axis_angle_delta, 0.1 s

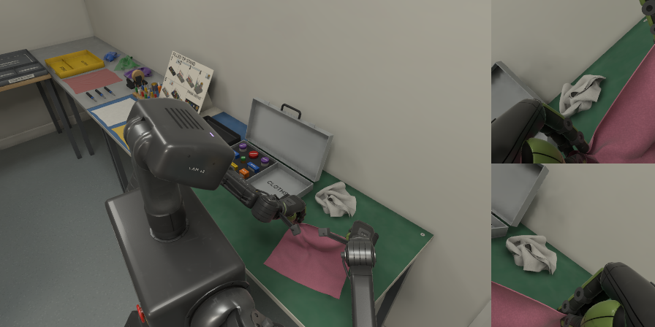R 550 -8 108, 19 31 -93, 86 40 31, 0, tips 17 45 124, 27 51 126, 5 38 120, -10 43 56, -22 42 51. L 472 165 87, 24 13 -96, -95 -16 -26, 0, tips 17 -42 123, 26 -53 125, 7 -51 124, -10 -43 56, -22 -42 51. Base. Camera -51 -407 937, 39 68 -62, 86 -52 -2

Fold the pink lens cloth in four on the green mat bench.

right position: -0.8 -0.5 -0.2; rotation: 0.85 -0.43 -0.31 1.6; thumb: 0.2 2.9 -1.6; index: -0.9 -1.8 -0.8; middle: -0.1 -0.5 -0.3; ring: 0.0 -0.1 0.0; little: 0.1 -0.1 0.1
left position: -0.8 -0.4 -0.1; rotation: 0.70 -0.72 0.00 0.9; thumb: 0.1 -2.6 -1.3; index: -0.6 1.4 -0.7; middle: -0.2 1.2 -0.7; ring: 0.0 0.0 0.0; little: 0.1 0.1 0.1
base: 0.0 0.0 0.0
